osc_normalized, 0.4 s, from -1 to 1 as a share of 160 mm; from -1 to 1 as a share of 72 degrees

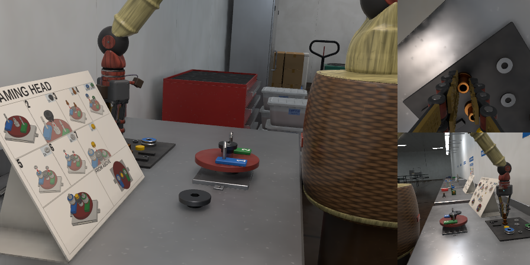R 723 58 57, 0 0 -100, 82 -57 0, 15. Camera 264 1150 373, 19 -95 -23, -98 -20 5

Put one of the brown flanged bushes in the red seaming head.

[-0.428, 0.072, 0.251, 0.000, 0.000, 0.036, 0.88]
